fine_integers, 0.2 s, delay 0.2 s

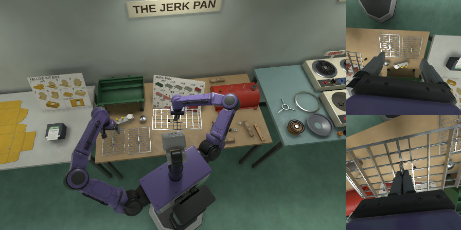R 434 -284 255, 0 0 -100, 55 84 0, 7. L 509 165 414, 1 0 -100, 57 82 0, 94. Base. Camera -150 142 1591, 40 -27 -88, -56 -83 0
43413,-28411,25466,8927,30086,41,749,50896,16519,41408,9442,29907,9,9400,0,0,0

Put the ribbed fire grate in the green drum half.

43817,-28082,25502,8935,30126,-24,0,51226,16871,41158,9450,29949,-61,9400,10398,880,1746
